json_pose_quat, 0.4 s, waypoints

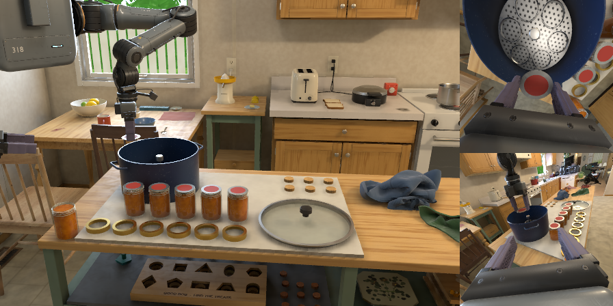R 237 -155 273, 41 89 -21, 91 -42 0, 84. L 300 169 233, 0 0 -100, 75 -66 0, 64. Base. Camera 1415 -712 665, -57 75 -34, 79 61 0
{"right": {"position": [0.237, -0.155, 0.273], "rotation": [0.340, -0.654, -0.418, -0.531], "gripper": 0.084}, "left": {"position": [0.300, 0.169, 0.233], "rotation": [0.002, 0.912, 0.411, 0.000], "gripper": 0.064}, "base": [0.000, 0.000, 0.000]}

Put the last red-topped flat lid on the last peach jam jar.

{"right": {"position": [0.238, -0.154, 0.273]}, "left": {"position": [0.300, 0.170, 0.233], "rotation": [0.001, 0.912, 0.411, 0.000], "gripper": 0.054}, "base": [0.040, -0.099, 0.189]}
